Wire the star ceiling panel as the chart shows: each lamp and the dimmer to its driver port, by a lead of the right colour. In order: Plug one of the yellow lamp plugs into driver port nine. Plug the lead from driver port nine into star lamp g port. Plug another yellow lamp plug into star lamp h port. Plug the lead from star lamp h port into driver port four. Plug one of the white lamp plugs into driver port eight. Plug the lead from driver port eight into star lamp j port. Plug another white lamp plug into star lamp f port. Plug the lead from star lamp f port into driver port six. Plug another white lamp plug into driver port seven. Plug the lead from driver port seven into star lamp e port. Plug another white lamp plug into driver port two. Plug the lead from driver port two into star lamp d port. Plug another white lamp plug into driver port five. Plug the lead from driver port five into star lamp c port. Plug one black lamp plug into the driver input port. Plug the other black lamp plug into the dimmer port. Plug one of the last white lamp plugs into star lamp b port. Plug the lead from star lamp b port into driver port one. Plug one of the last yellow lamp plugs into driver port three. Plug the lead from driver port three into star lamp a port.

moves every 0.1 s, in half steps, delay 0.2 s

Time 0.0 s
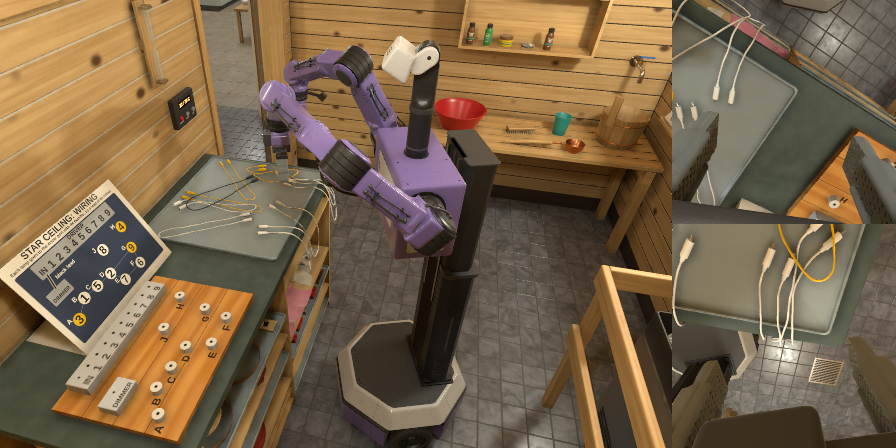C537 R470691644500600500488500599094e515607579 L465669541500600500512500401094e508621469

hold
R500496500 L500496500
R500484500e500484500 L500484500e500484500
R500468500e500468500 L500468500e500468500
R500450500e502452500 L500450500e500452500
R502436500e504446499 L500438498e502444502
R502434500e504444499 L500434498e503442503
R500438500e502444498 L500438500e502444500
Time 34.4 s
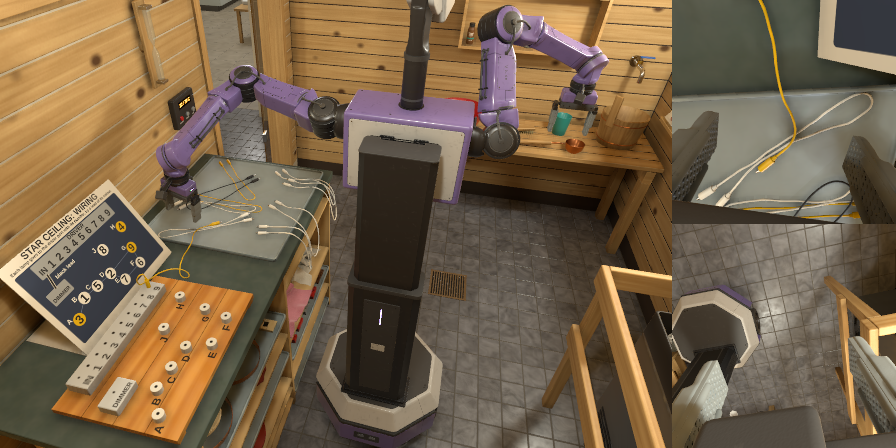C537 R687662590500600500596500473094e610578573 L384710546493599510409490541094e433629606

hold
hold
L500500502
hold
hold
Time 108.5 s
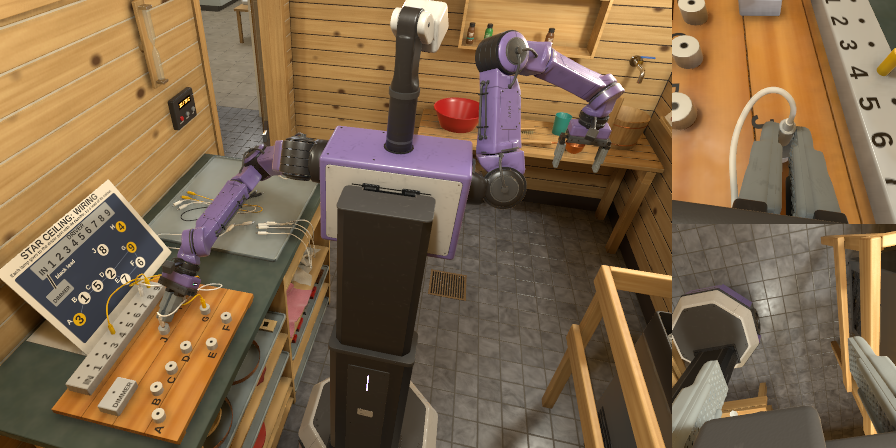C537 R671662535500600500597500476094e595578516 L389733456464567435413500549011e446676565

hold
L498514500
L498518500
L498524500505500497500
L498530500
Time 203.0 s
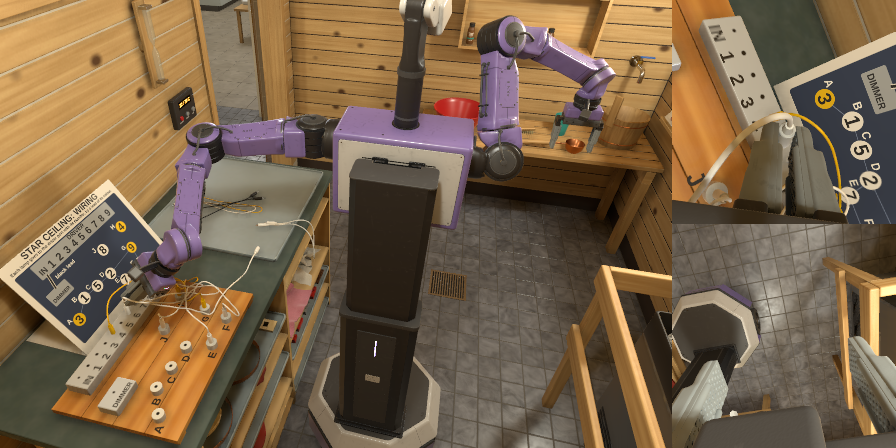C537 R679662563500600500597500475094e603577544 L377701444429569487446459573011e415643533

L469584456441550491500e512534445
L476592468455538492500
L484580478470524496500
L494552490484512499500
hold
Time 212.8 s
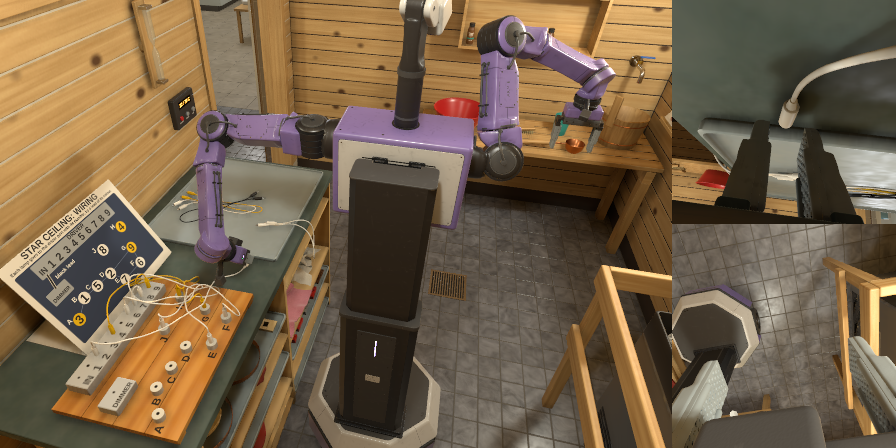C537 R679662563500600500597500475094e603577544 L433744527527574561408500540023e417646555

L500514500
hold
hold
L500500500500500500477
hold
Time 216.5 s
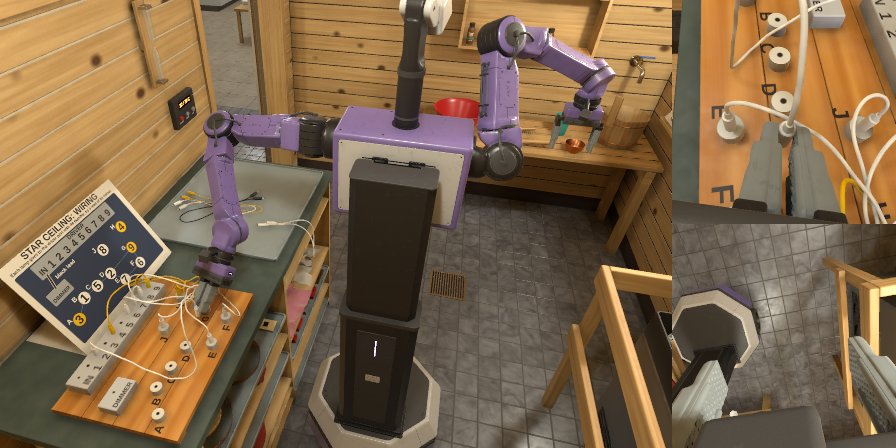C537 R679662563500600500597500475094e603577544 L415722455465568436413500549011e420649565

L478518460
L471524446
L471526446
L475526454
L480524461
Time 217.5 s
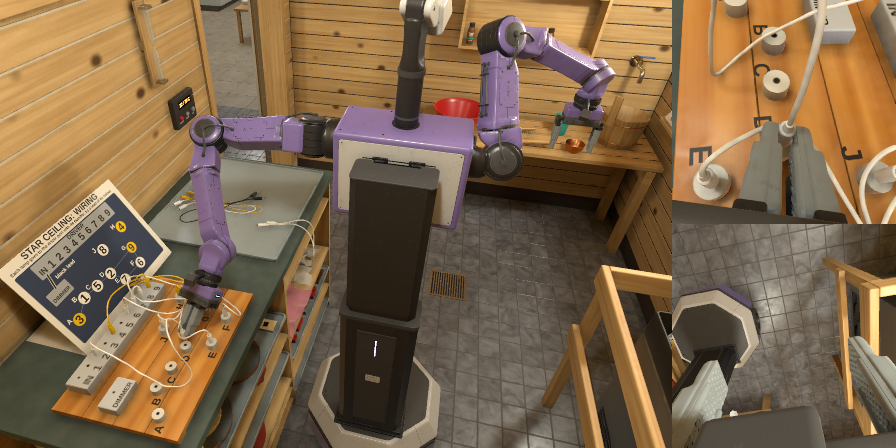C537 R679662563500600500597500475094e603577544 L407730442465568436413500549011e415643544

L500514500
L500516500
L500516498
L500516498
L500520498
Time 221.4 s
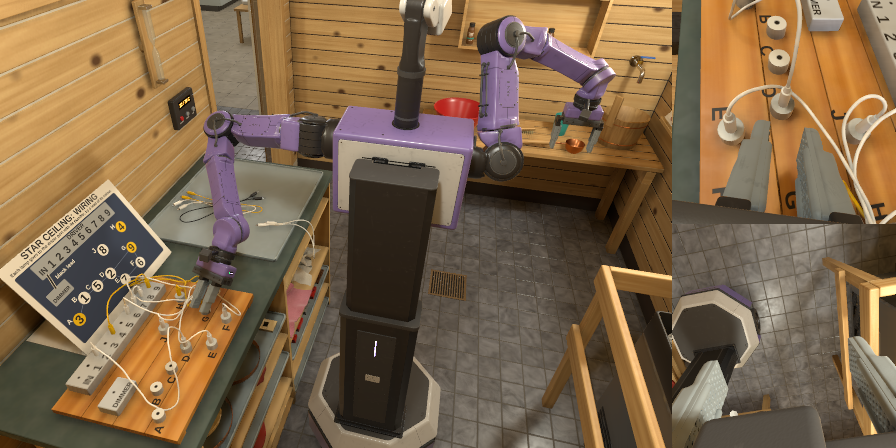C537 R679662563500600500597500475094e603577544 L415721455464568436413499549023e420649565

L500500500
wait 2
L500482500
L500460500
L500426500
L500402500
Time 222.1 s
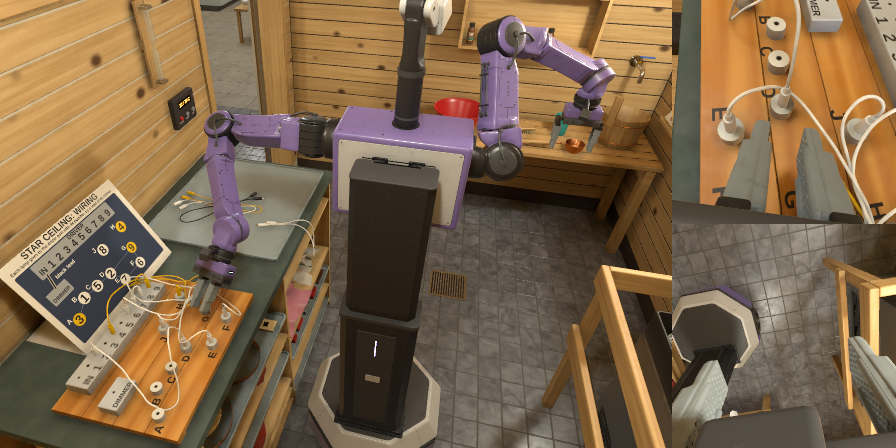C537 R679662563500600500597500475094e603577544 L415719455464568436413499549023e420649565

L500404500
L500422502
L500452500e504496511
hold
hold
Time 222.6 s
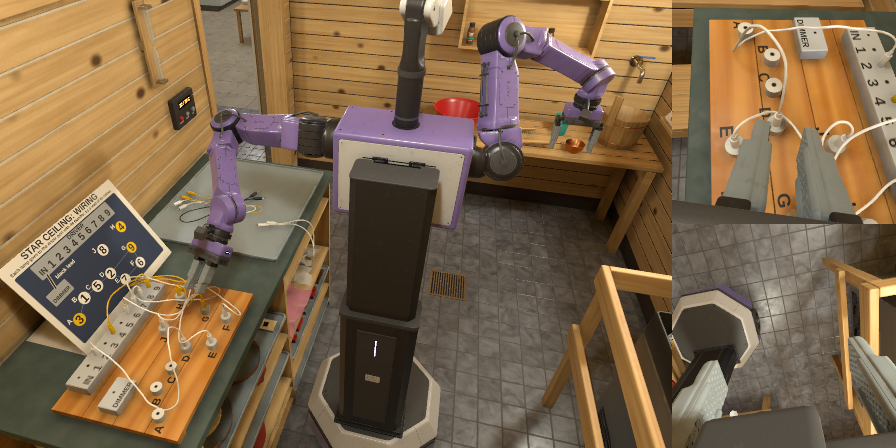C537 R679662563500600500597500475094e603577544 L415701455464568436413500549023e423650572

hold
hold
hold
B506500500
B515500500
B526500500
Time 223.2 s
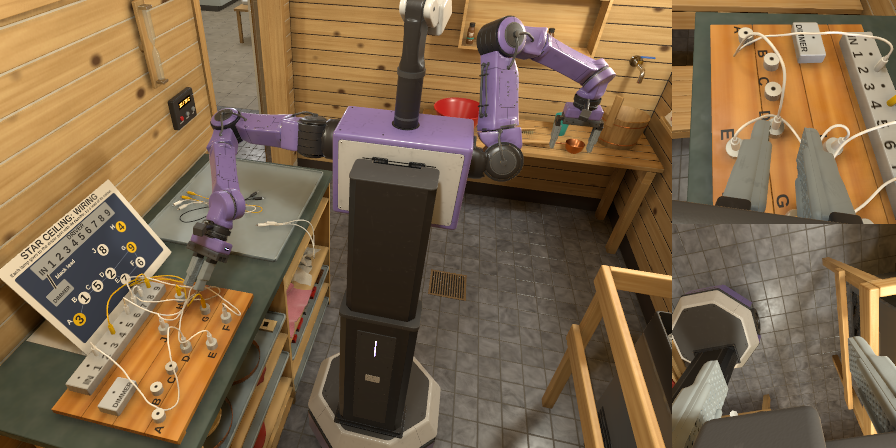C537 R679662563500600500597500475094e603577545 L415701455464568436413499549023e423650573

L502496509498500500500 B537500500
B546500500
B554500500
B560500500
B564500500
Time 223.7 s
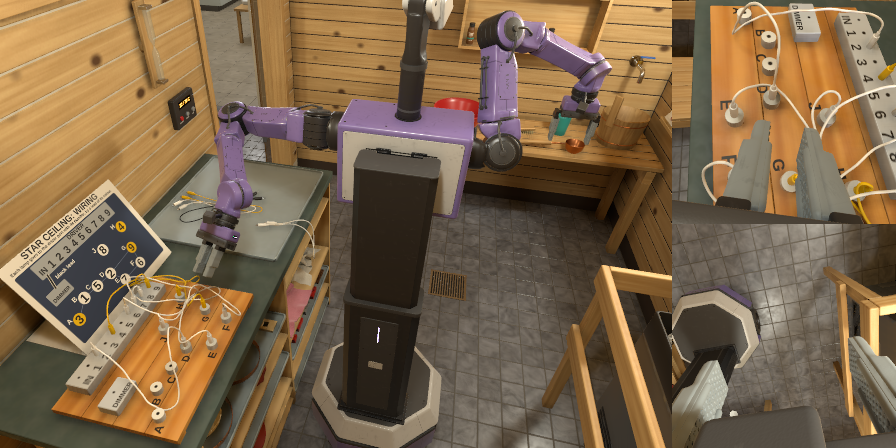C537 R684662580500600500597500475094e608577565 L419701473464568436413500549023e429650593

B567500500
B568500500
B567500500
B563500500
B558500500
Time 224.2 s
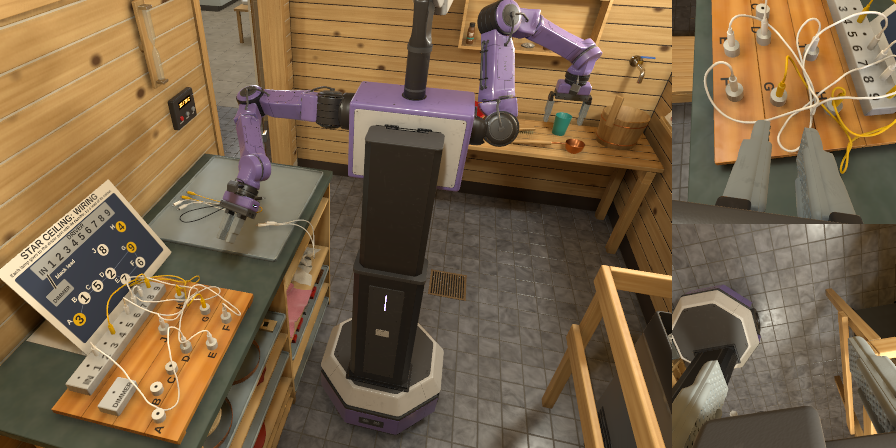C537 R692662611500600500597500475094e615577592 L427700503464568436413500549023e436650621

B552500500
L499502496 B544500500
B534500500
B524500500
B513500500
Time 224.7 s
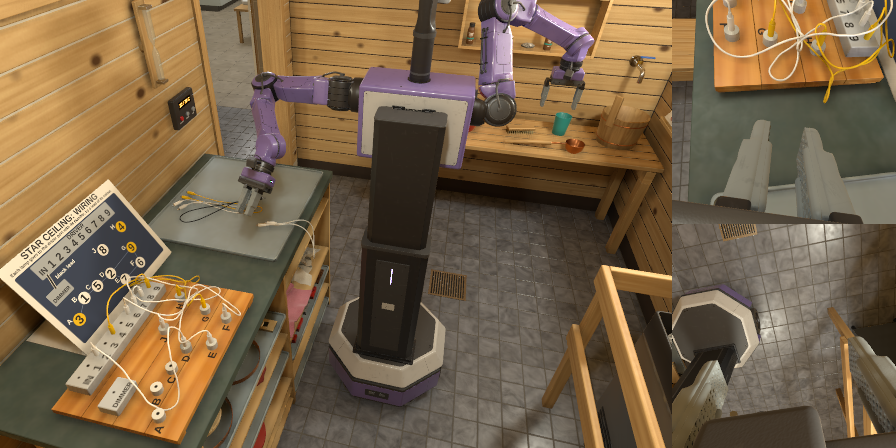C537 R700662642500600500597500475094e623577625 L435700534464568436413500549023e444650653

hold
hold
hold
hold
hold
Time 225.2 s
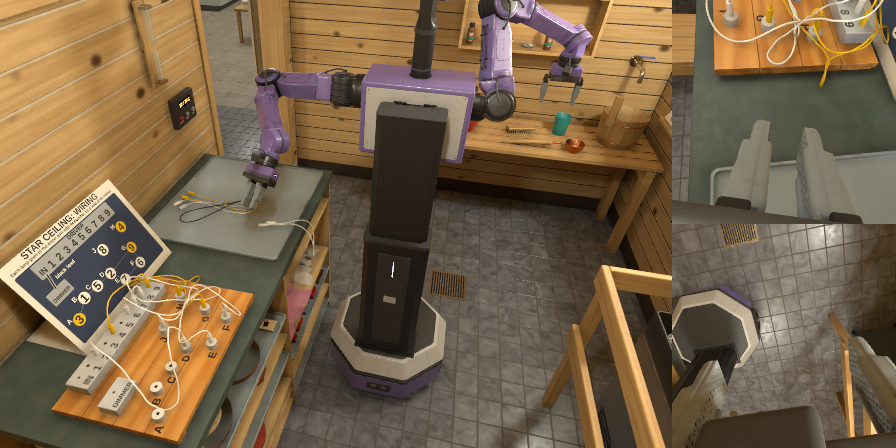C537 R701662646500600500597500475094e624577628 L436700539464568436413500549023e445650656

L494498509505494505500
L486500515512488511500
L471500528524476522500
L462502541534466530500
L456500552543456536500
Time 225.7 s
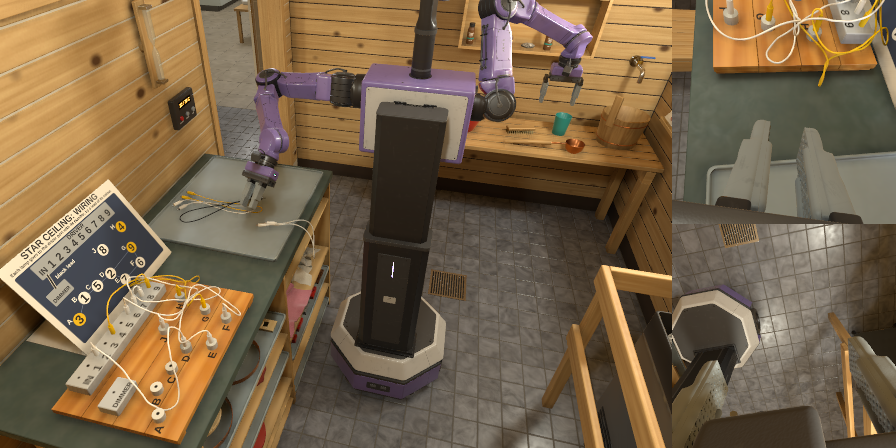C537 R701662646500600500597500475094e624577628 L435700540464569437411495545023e446650657

L455500556547452539500
L459500557549448537500
L464500553549446537500
L468500552550446534500
L475500550548444533500
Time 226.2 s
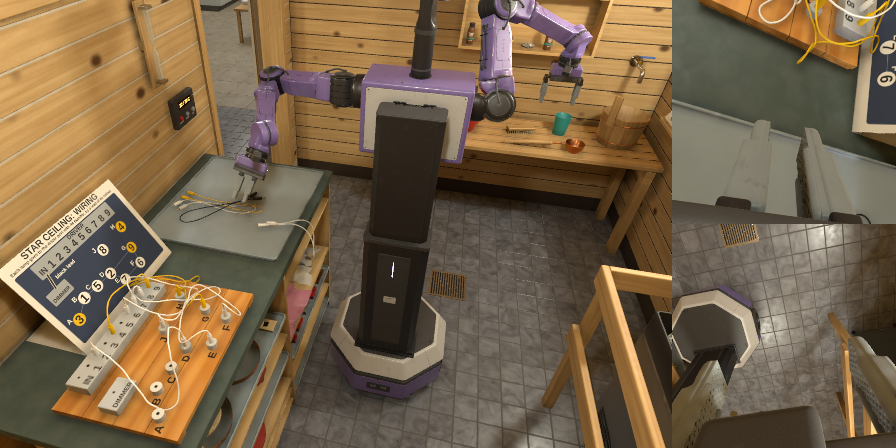C537 R701662646500600500597500475094e624577628 L426700550464577448408463509023e448648663

L485500550549444529500
L494500548549442529500
L503500544549442527500
L511502541550440525500
L520508539549440521500
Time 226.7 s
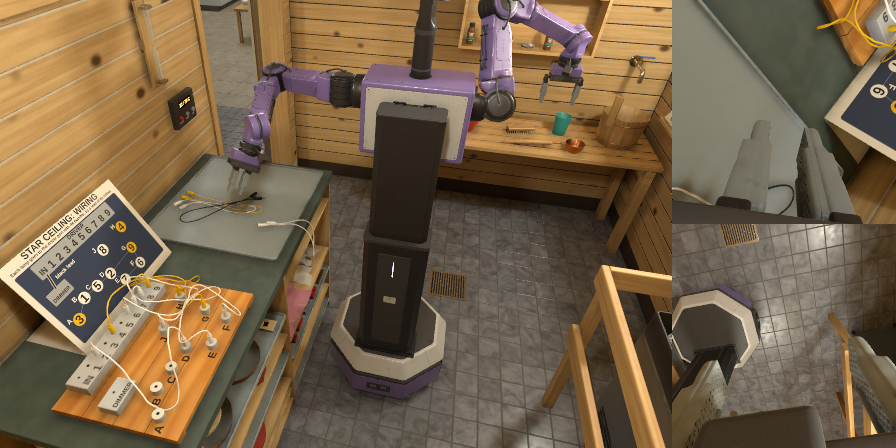C537 R701662646500600500597500475094e624577628 L422701560464584460422449464023e450647665

L526516539549438519500
L537534537550438517500
L544550534550438517500
L550568532548438515500
L557582529549436511500
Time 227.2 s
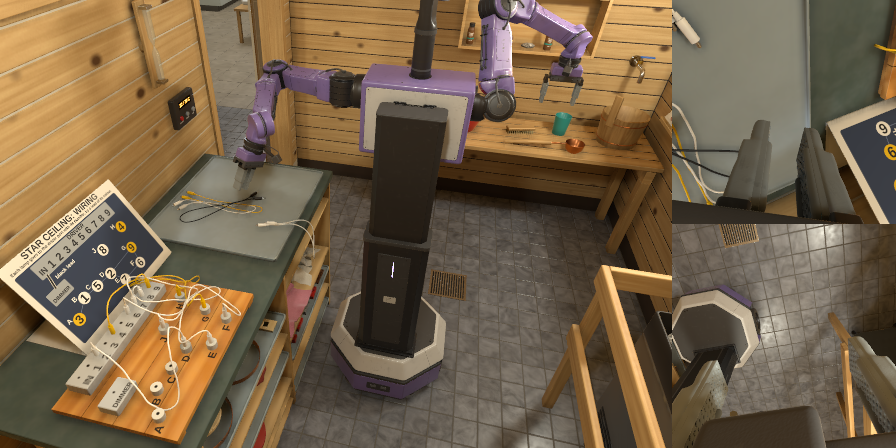C537 R701662646500600500597500475094e624577628 L427704569464590476460462417023e450644665

L560598527547436508500
L560610525546440506500
L549600521536452504500
L533580516524468501500
L519550508512484501500
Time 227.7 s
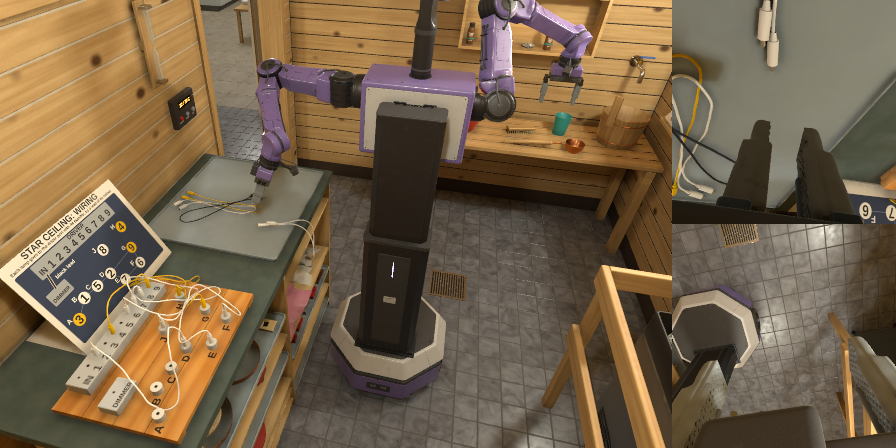C537 R701662646500600500597500475094e624577628 L438720574464593490500489401023e446643659

hold
hold
hold
hold
L484516499499502512495
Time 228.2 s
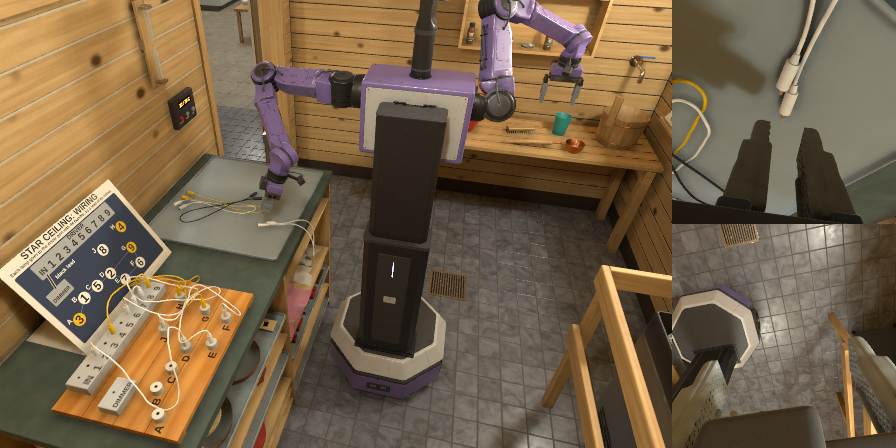C537 R701662646500600500597500475094e624577628 L442731576464593495514500401023e442643652

L466530495498506526500
L454538494498506536500
L449534491497508540500
L451528491495506540500
L455526492494506538500
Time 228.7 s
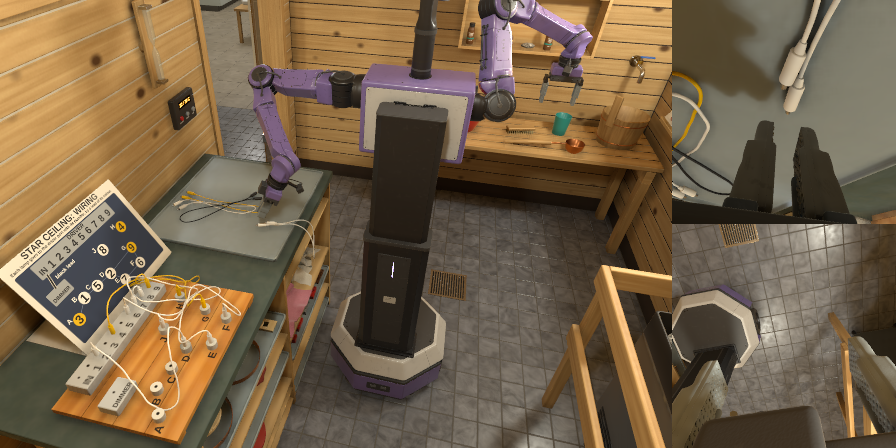C537 R701662646500600500597500475094e624577628 L436736575449586495511501401018e440644645

L464528494496504530500
L473530494497504522500
L484530497499502514500
L494528499
L510520502
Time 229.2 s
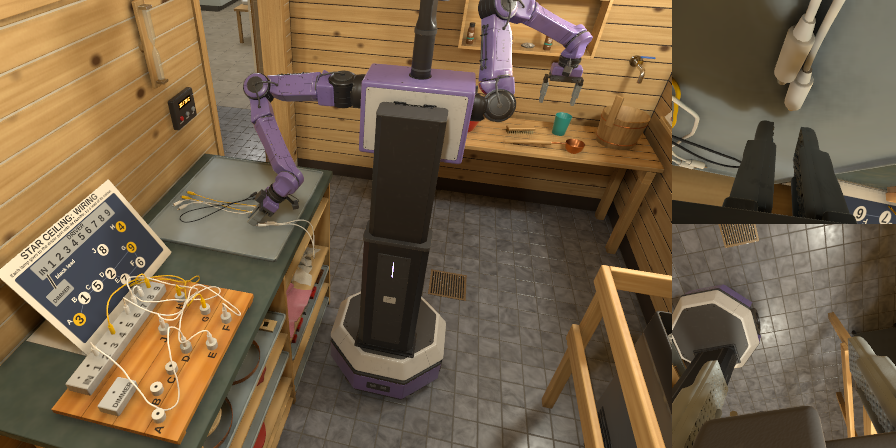C537 R701662646500600500597500475094e624577628 L429742574433574495507500400018e438647636

L524510501
L536502502
L542500503
L542502503
L536502502
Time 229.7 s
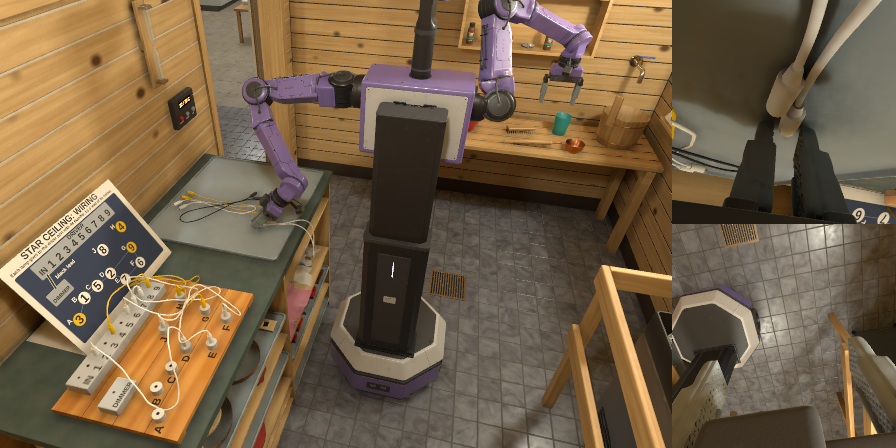C537 R701662646500600500597500475094e624577628 L433745574432573495507500400018e437648630

L528502502
L522502503
hold
hold
hold
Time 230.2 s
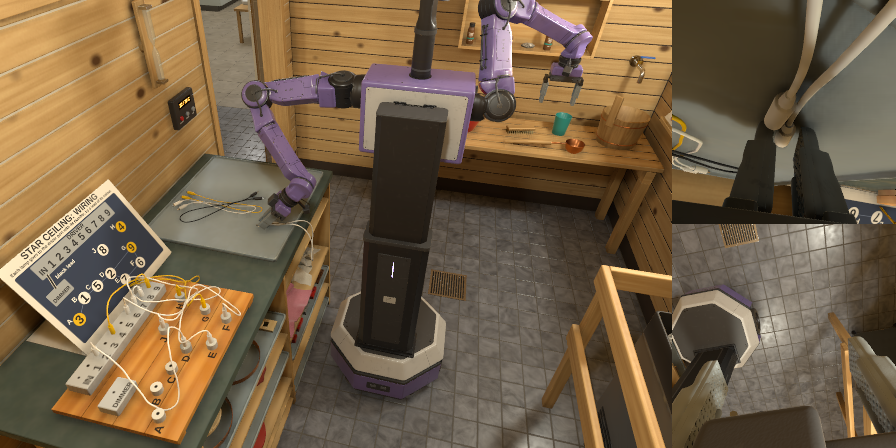C537 R701662646500600500597500475094e624577628 L438745575431573495507500400018e437649627

hold
L500502498500502498482
hold
hold
hold
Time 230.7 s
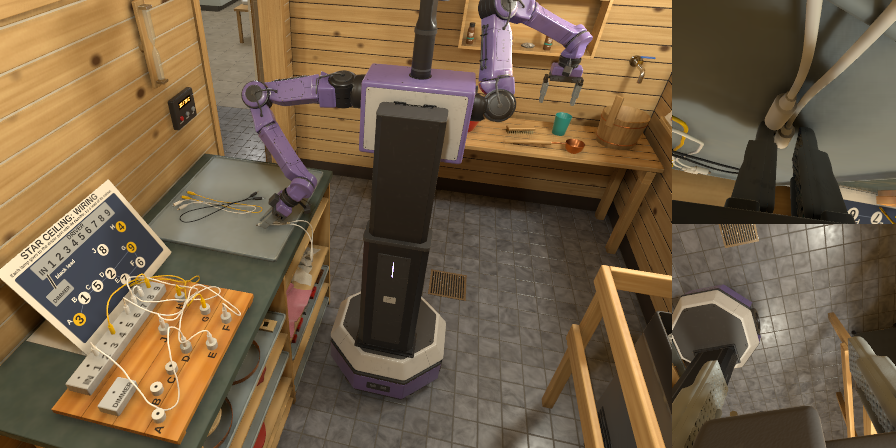C537 R701662646500600500597500475094e624577628 L439745575432573495507500400011e437649627

hold
hold
hold
L500484500
L498460500
L487424503
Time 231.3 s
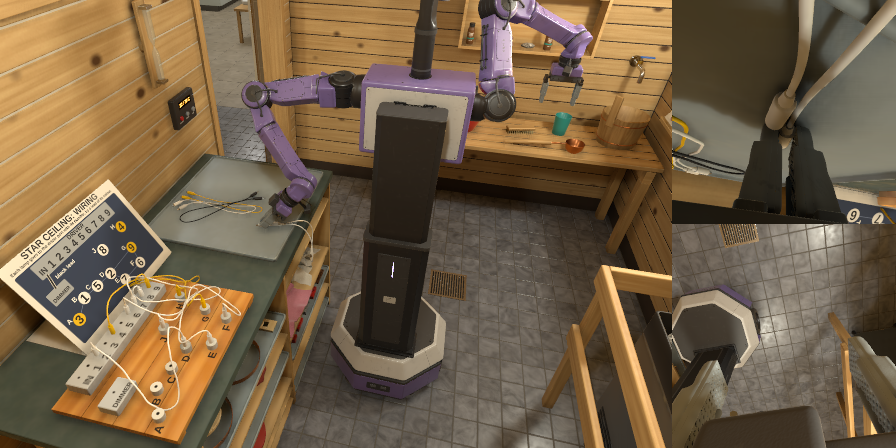C537 R701662646500600500597500475094e624577628 L439745575432573496507501400011e437649627

L476396507
L465380509
L461378512500500502500
L463394510e525480590
L472420508
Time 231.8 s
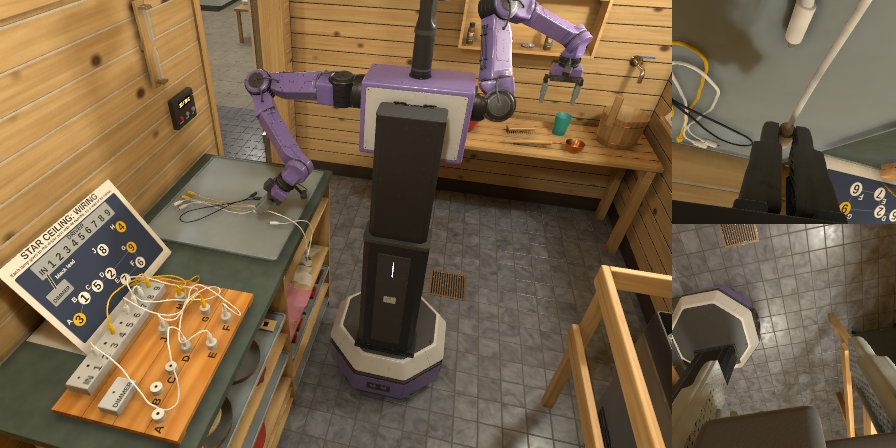C537 R701662646500600500597500475094e624577628 L435727576432574496507500400011e439645640

L481452504
hold
hold
hold
hold
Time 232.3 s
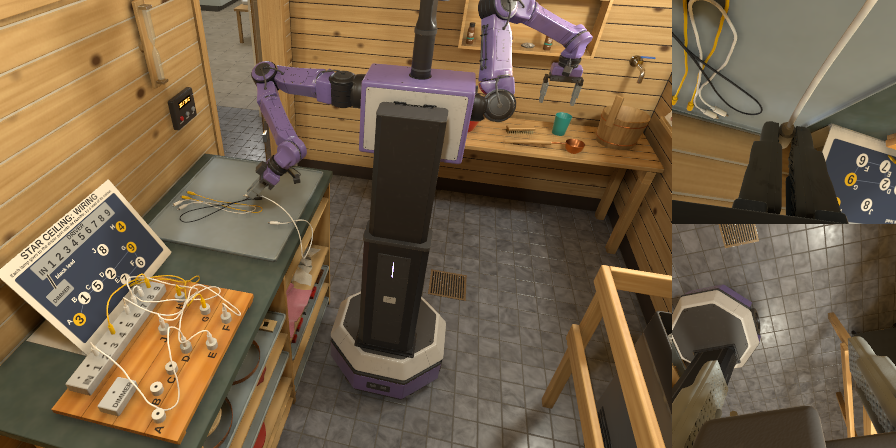C537 R701662646500600500597500475094e624577628 L431714577432573496507500400011e443643653

hold
B493500500
B481500500
L499500496 B468500500
B457500500
B447500500
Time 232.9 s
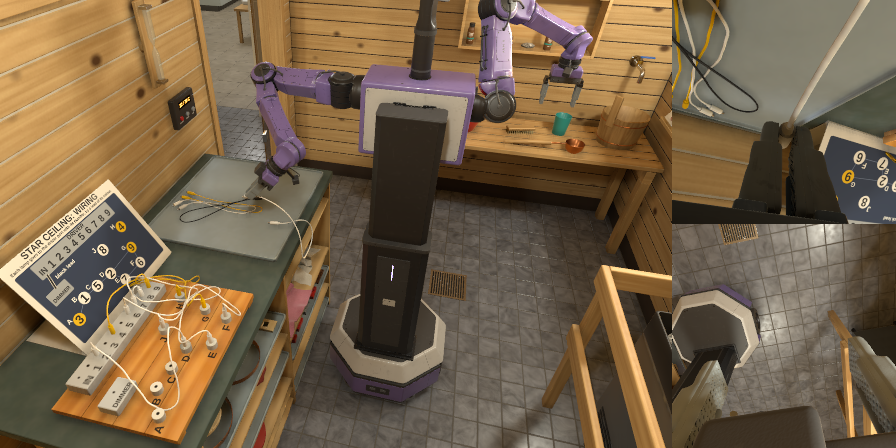C537 R699662641500600499597500475094e622577621 L429714571432573495507500400011e441643646

B440500500
B437500500
B437500501
B439500501
B444500500
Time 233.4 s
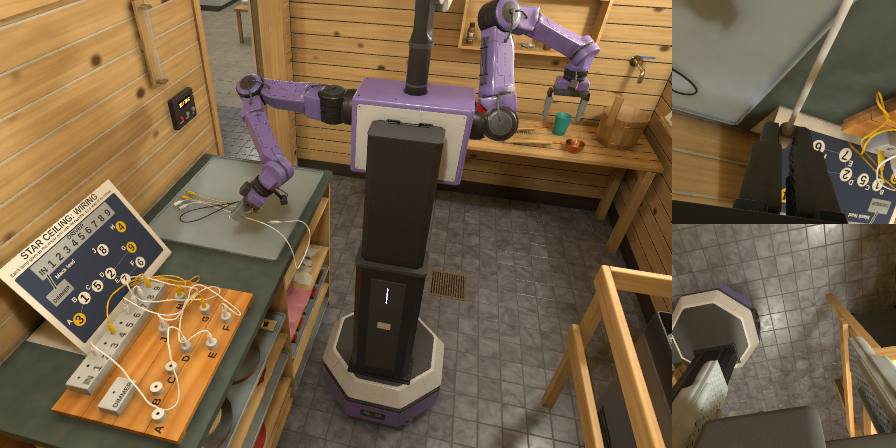C537 R692662612500600500597500475094e616577597 L422714543432573496507500400011e435643622

B453500500
B464500500
B476500500
B489500500
hold
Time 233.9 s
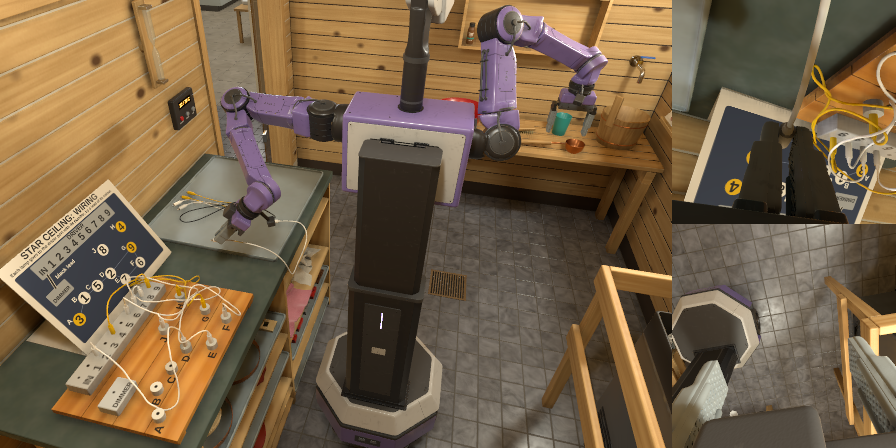C537 R685661587500600501597500475094e609577570 L415714517432573496507501400011e428643595

hold
B500500500
hold
L497498493500502500500
L494490490492508500500
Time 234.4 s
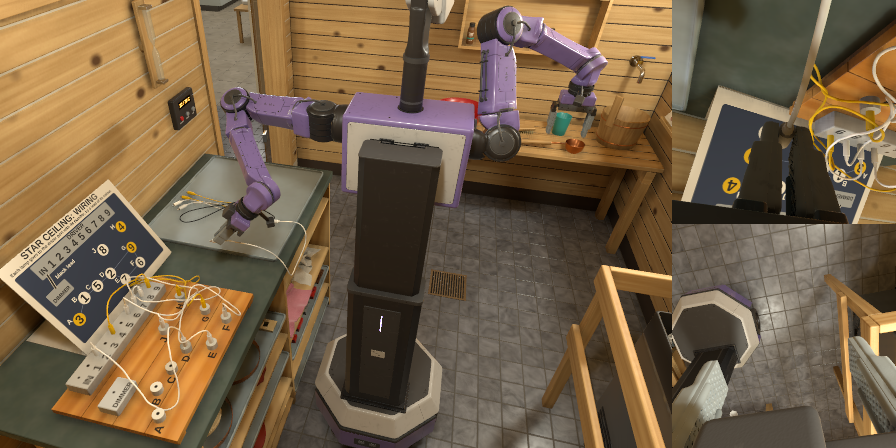C537 R685662587500600500597500475094e609577568 L415714517432573495507500400011e427643593

L489482485482518500500
L479480473466532499500
L472478459453546498500
L466470450446554496500
L465458445442556495500
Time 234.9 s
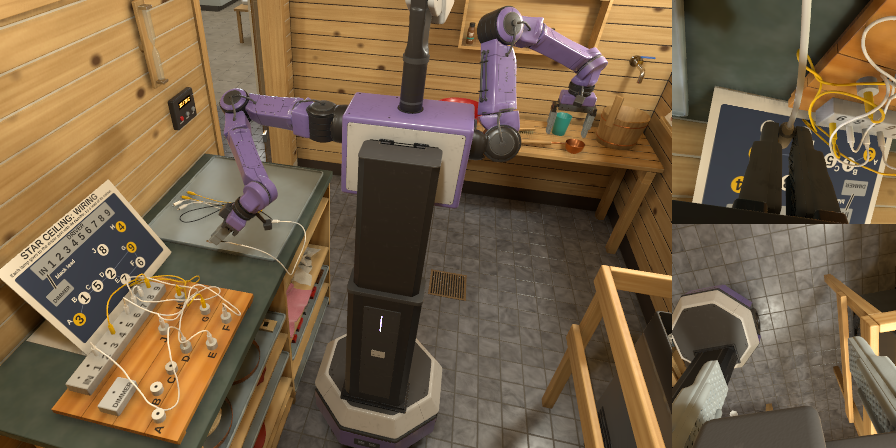C537 R685662587500600500597500475094e609577568 L412711513431573495491484402011e427643591

L463450445441556497500
L465448447439556497500
L465456447439556497500
L465468447440558495500
L463480445440558495500
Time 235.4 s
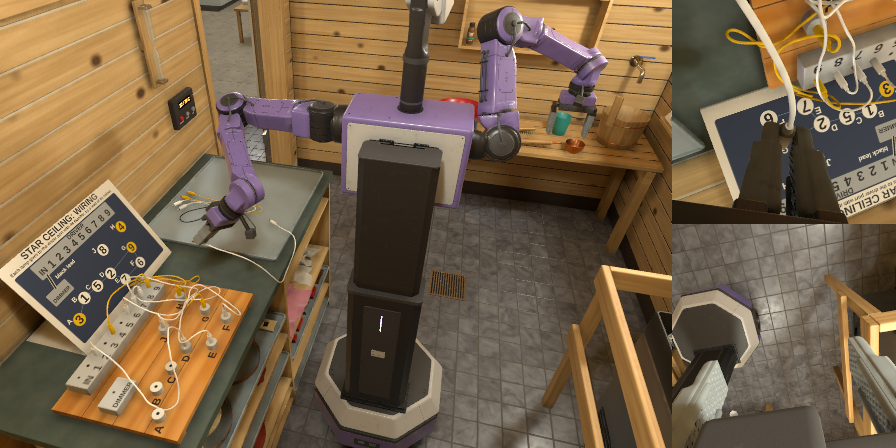C537 R685662586500600500597500475094e609577568 L405702502431572492454448428011e425644585

L463490445440556495500
L463496445440556495500
L465500447438556493500
L465502447438556493500
L465504447438556493500
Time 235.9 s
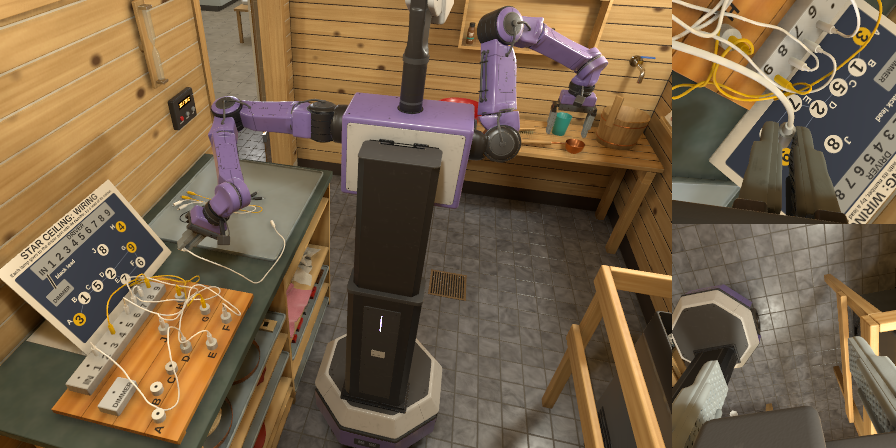C537 R685662586500600500597500475094e609577568 L397700490430571490432430479011e422643576

L465506445438556493500
L465508445438556493500
L465512447438554493500
L465516447438554493500
L465522447439554491500
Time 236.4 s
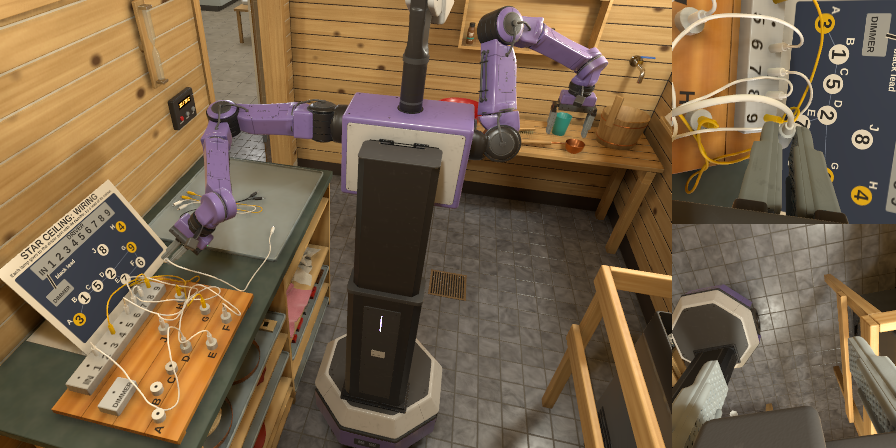C537 R685662586500600500597500475094e609577568 L390701479430570488431438538011e421642567

L465526447439554491500
L465534447439554491500
L465542447439554491500
L465546447439554489500
L466550450441552489500
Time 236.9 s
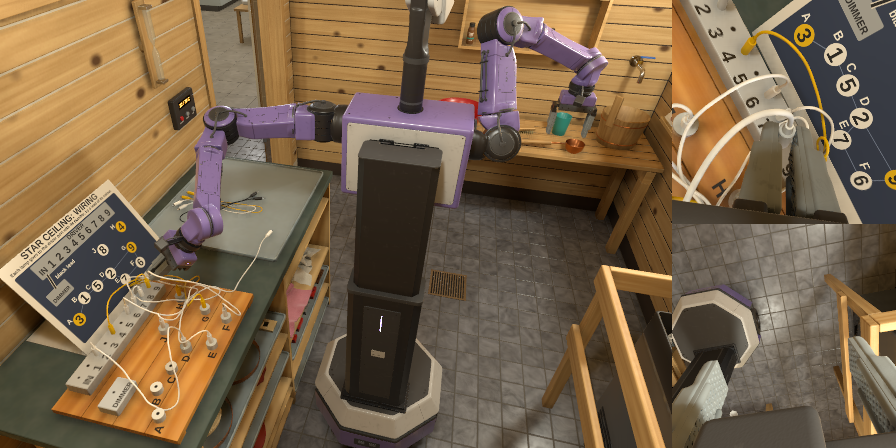C537 R685662586500600500597500475094e609577568 L382707468429569485453468582011e421643556

L472552459453540492500
L482554471466528495500
L491538484480516498500
hold
hold
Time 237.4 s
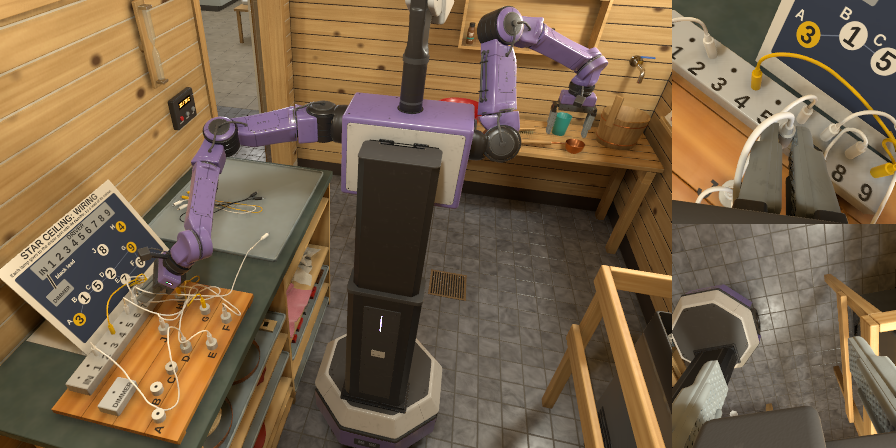C537 R685662586500600500597500475094e609577568 L377717460428568484476498597011e423645547

hold
hold
L496502499
L477510495
L455520490
L441526487500500498500
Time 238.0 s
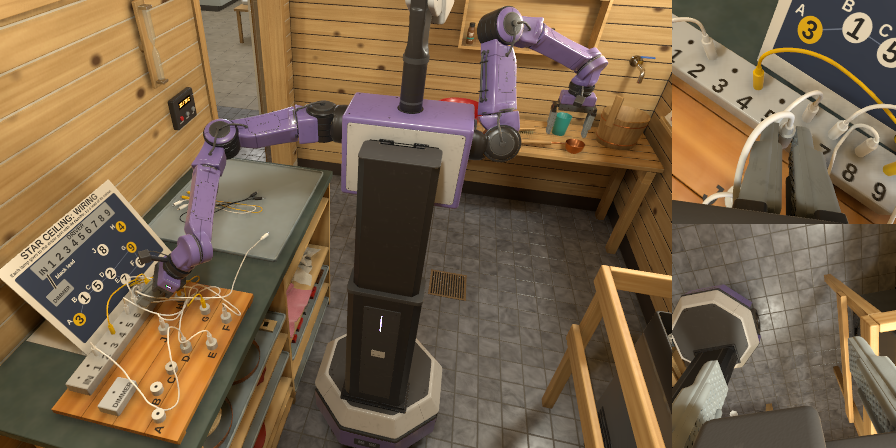C537 R685662586500600500597500475094e609577568 L376719460428568484478501598011e424646545

L442528485
L448526486
L455524490
L467522493
L475520494
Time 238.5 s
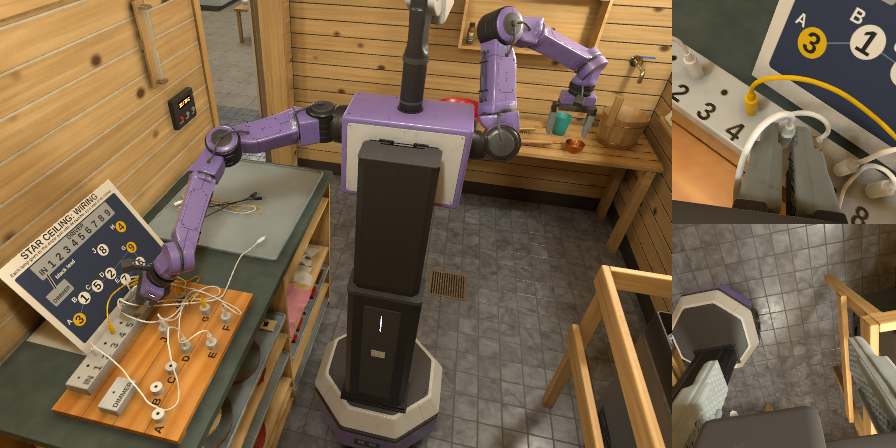C537 R685662586500600500597500475094e609577568 L366724457429568484478500598011e426649539

L484518497
L492518498
L498516500
L500516500
L500518500
